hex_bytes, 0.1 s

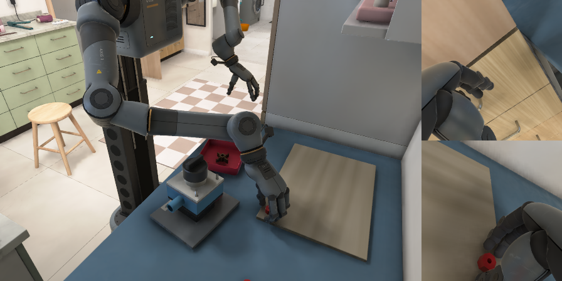R 155 553 517, 0 100 0, 57 0 -82, 31, tips 17 23 123, 26 70 125, 6 70 125, -15 71 121. L 138 534 1153, 0 100 0, -90 1 44, 96, tips 17 13 122, 29 -106 123, 6 -107 125, -18 -107 121. Camera 580, 0 56 83, 100 -1 0

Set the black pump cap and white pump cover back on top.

800800800800800800AD7800800800800800800800800800800800800800800800800800800000800800800800800800800800800800800800
